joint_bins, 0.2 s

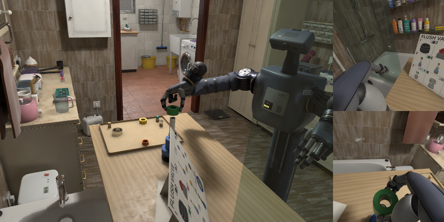R joints 68 42 -41 113 41 -105 95, 591 -216 261, 33 35 -88, 73 -68 0, 49, tips 16 14 124, 24 78 125, 6 78 125, -10 42 56, -22 41 51. L joints 87 81 -64 125 59 -73 83, 530 342 291, 41 -26 -88, -83 -51 -23, 96, tips 15 13 123, 24 -105 124, 6 -106 125, -10 -40 66, -21 -39 59. Torso joints 672. Base. Camera 1275 635 727, -55 -73 -40, -81 59 4

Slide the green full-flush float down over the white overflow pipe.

126 126 125 127 124 131 129 90 128 128 128 128 128 128 128 128 128 128 128 128 128 128 128 128 128 128 128 128 128 128 255 128 128 128 128 128 128 128 128 128 128 128 128 128 128 128 128 128 128 128
